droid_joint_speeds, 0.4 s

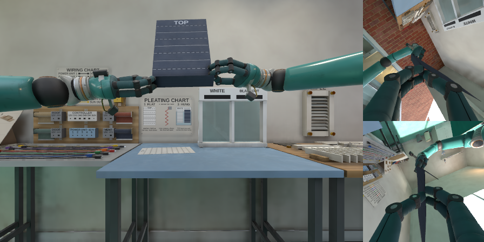R joints 102 61 -61 61 -2 76 23, 605 -94 1128, -16 99 6, -94 -17 30, 0, tips 0 -3 144, 12 8 145, -12 9 146. L joints 69 68 -33 100 -11 33 -30, 578 88 1092, 26 -95 18, 77 32 55, 0, tips 0 6 145, 12 -8 146, -12 -7 145. Torso joints 385. Base. Head 0 0. Camera 186 0 982, 100 0 0, 0 -100 0

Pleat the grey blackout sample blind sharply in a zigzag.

[0.01, 0.01, 0.00, 0.01, 0.00, 0.00, 0.01, 1.00, 0.000, 0.000, 0.000, 0.000, 0.000, 0.000, 0.000, 0.000, 0.000, -0.11, -0.16, 0.19, -0.13, -0.08, 0.26, -0.57, 0.96, 0.000, 0.037, 0.012, 0.000, -0.031, 0.008, 0.000, -0.032, 0.008, -0.004, 0.000, 0.000, 0.000, 0.00, 0.00]
